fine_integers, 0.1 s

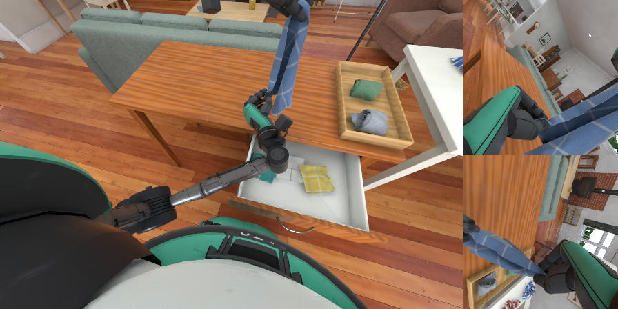R 565 -8 1126, 14 -81 -57, 89 36 -29, 0, tips 15 41 125, 20 52 126, 4 48 126, -12 47 122, -27 49 109. L 524 31 952, 98 -19 1, -19 -98 1, 0, tips 14 -39 125, 18 -51 126, 4 -51 126, -13 -47 122, -28 -49 109. Base. Head 15 54. Camera 123 18 1276, 46 15 -87, 26 -97 -3
56457,-805,112594,11698,20517,-9545,0,1473,4149,12450,1960,5187,12602,422,4755,12569,-1226,4731,12160,-2729,4858,10876,52408,3066,95221,21064,-1843,21237,0,1406,-3925,12495,1762,-5136,12567,377,-5136,12634,-1258,-4727,12170,-2788,-4936,10936,0,0,0,2627,9423

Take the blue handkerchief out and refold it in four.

56423,-888,112609,11782,20809,-9176,0,1745,6168,11682,1940,3698,12074,484,4251,12318,-1226,4727,12161,-2725,4845,10871,52426,3356,95276,20261,-3469,20336,0,1711,-6056,11671,1927,-3713,11990,445,-4418,12286,-1258,-4722,12171,-2783,-4933,10937,-1,-7,0,2619,9424
